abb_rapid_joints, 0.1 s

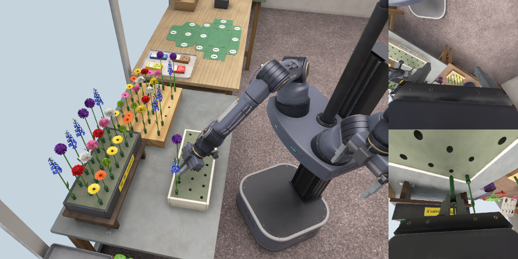R joints -40 75 -39 80 -28 2 59, 673 -30 889, 67 -1 -74, 2 100 1, 13. L joints -26 -22 -25 100 -29 88 -1, 301 371 1234, 19 0 -98, 0 100 0, 110. Torso joints 577. Base. Camera 865 609 1914, -25 -61 -75, -93 37 1
T_ROB_R: MoveAbsJ [-40.1,74.8,-39.0,79.8,-27.8,1.8,59.0], vmax, fine, tool0;
T_ROB_R: g_MoveTo 13.2;
T_ROB_L: MoveAbsJ [-26.4,-21.5,-24.7,100.4,-29.0,88.4,-1.4], vmax, fine, tool0;
T_ROB_L: g_MoveTo 110.0;
Set_torso [576.8];
Set_base [0.0,0.0,0.0];

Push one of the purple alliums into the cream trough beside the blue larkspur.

T_ROB_R: MoveAbsJ [-39.6,76.7,-39.1,79.3,-27.1,0.4,59.6], vmax, fine, tool0;
T_ROB_R: g_MoveTo 12.6;
Set_base [0.1,0.0,0.0];
